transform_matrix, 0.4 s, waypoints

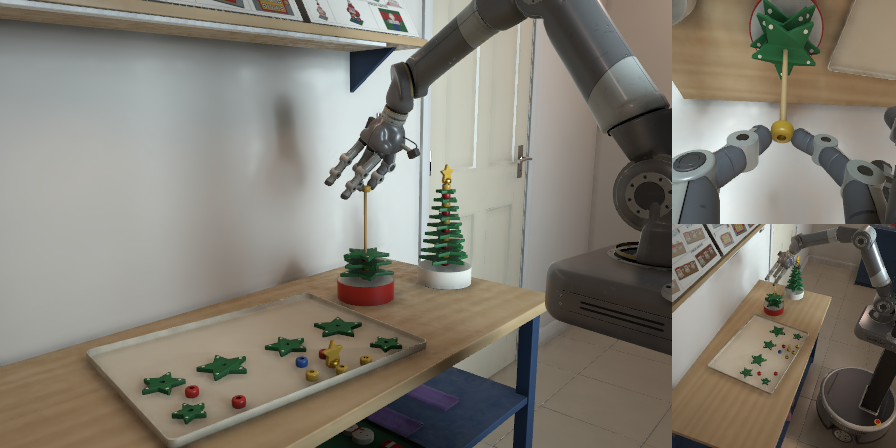R 767 1 305, 47 6 -88, -14 99 0, 18, tips 0 -24 176, 30 102 172, 0 17 178, -30 103 173. Base. Camera -318 916 482, 78 -59 -20, -60 -80 -1
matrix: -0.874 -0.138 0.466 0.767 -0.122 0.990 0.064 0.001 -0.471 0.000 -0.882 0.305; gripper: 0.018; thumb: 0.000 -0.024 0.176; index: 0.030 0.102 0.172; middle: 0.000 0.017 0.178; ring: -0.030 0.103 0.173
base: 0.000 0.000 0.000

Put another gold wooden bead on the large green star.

matrix: -0.873 -0.139 0.467 0.768 -0.123 0.990 0.065 0.001 -0.472 -0.001 -0.882 0.257; gripper: 0.003; thumb: 0.000 -0.019 0.174; middle: 0.000 0.009 0.176; ring: -0.030 0.102 0.173
